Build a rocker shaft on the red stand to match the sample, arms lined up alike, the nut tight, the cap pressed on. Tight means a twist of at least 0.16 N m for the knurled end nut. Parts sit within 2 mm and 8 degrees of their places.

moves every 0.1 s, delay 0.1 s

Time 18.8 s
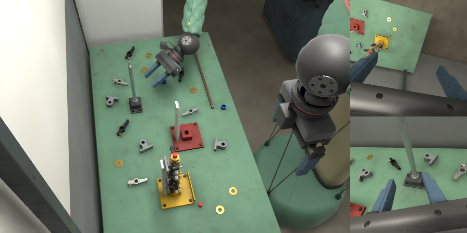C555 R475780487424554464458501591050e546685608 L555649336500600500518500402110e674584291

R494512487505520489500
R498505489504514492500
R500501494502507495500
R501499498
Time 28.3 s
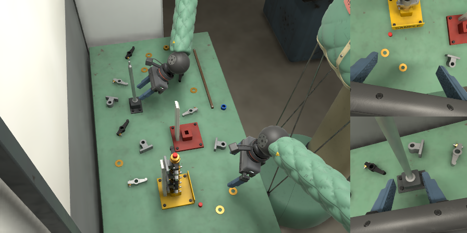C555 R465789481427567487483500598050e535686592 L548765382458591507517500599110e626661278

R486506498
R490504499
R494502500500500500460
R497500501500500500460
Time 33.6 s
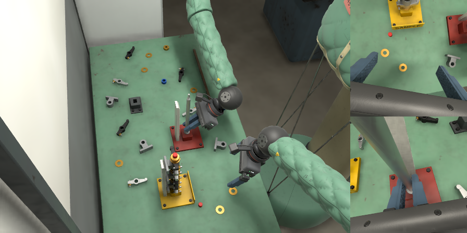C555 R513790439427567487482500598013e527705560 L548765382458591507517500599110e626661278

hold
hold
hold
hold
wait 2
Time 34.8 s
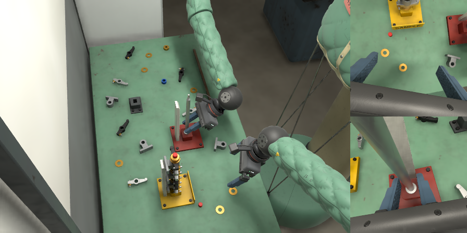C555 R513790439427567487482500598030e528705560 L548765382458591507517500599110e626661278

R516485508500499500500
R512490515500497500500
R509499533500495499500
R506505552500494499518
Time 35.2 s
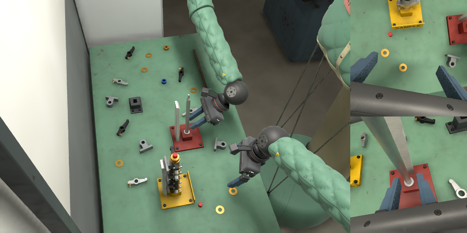C555 R519785443427567485479500598030e529702568 L548765381458591507517500599110e626661278

R505510563500492499500e519482561
R504513564500492499500e522480561
R504514562500492499500e526482558
R505517562501493499500e529484557
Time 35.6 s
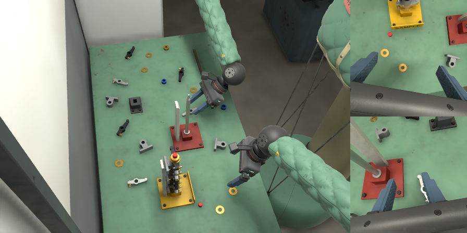C555 R520790468430568477469500595048e539694594 L548765382458591507517500599110e626661278

R505518559500493499500e531486552
R504519558500494499500e534488550
R504518548500495499500e536498543
R503516536500496500500e530504531
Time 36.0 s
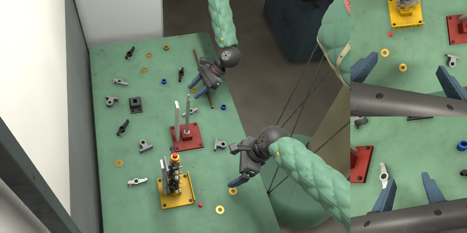C555 R522797492434569471460500592048e553690615 L548765382458591507517500599110e626661278

R502511522e517504516
R501505508500499500500e504502503
hold
R501500500
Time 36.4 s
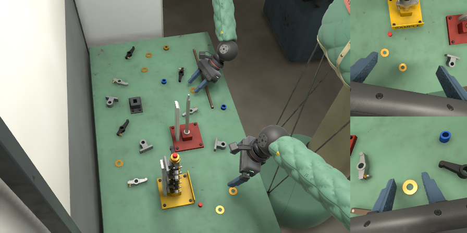C555 R523802500435569469458500591048e559691620 L548765382458591507517500599110e626661278

hold
hold
R501499500
hold
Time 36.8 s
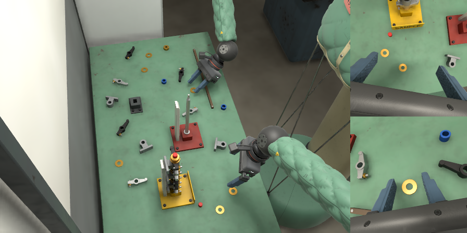C555 R523802500435569469458500591048e559691620 L548765382458591507517500599110e626661278

hold
R500500499
hold
hold
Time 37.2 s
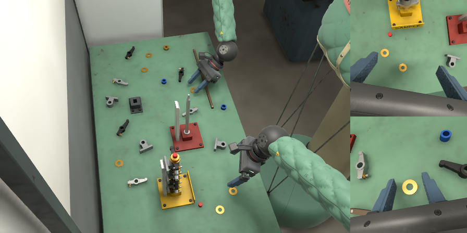C555 R523802500435569469458500591048e558691620 L548765382458591507517500599110e626661278

hold
R502500500
R502502500
R502504500
R502504500
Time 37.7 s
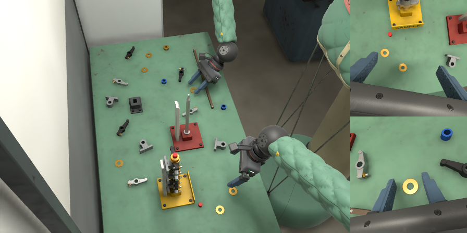C555 R523803500435569469458500591048e558692619 L548765382458591507517500599110e626661278

R502503500
R501503500
R501502500
R501502501
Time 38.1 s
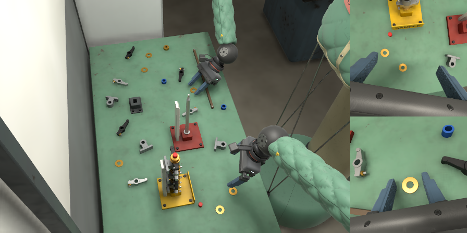C555 R523805499435569469458500591048e558693618 L548765382458591507517500599110e626661278

R501501501
R501501500
R501501500
R501499500
hold
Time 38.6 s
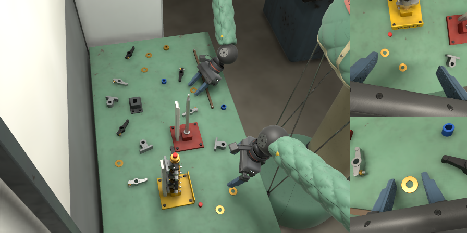C555 R524806500435569469458500591048e558694618 L548765382458591507517500599110e626661278

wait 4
R501499500500500500460
R501499500500500500460
R501499500500500500460
R500499500500500500490
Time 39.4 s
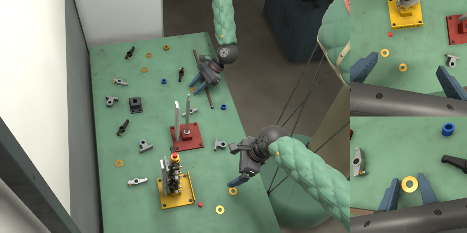C555 R524806499435569470458500591031e558694618 L548765382458591507517500599110e626661278

R500496500500500500490
R501488500500500500490
R502478499
R502468497
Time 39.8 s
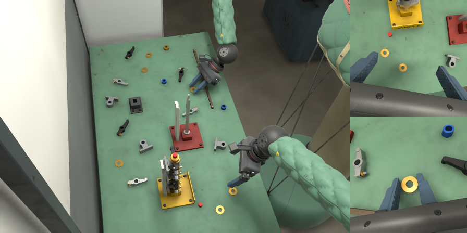C555 R523804499435570470458500591031e558693619 L548765382458591507517500599110e626661278

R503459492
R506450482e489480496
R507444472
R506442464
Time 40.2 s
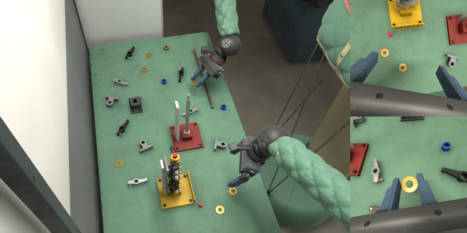C555 R525789496435570469458500591031e558686621 L548765382458591507517500599110e626661278

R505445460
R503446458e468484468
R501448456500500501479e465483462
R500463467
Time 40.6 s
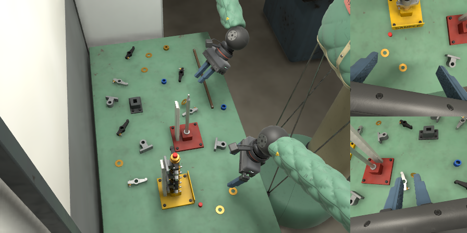C555 R526763477435570470458500591021e544678608 L548765382458591507517500599110e626661278

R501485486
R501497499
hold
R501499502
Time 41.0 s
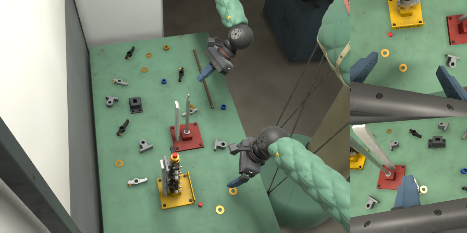C555 R526756471435569470458499591000e541677605 L548765382458591507517500599110e626661278

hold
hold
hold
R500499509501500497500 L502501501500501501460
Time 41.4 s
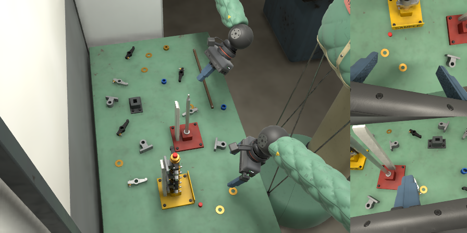C555 R526757471435569470458500591000e541677604 L548765382458591507517500599110e626661278

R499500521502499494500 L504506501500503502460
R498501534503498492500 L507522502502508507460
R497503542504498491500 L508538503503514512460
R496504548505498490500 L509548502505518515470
